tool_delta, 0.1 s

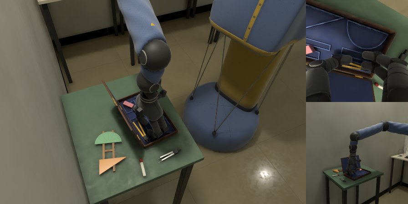R 1 825 531, 1 100 0, 68 -1 -73, 24, tips 0 -24 158, 15 22 160, -15 23 160. Camera 844, 2 78 62, 100 -2 0

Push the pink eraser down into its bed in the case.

R502490492500500496509t500492500i500508500m500508500
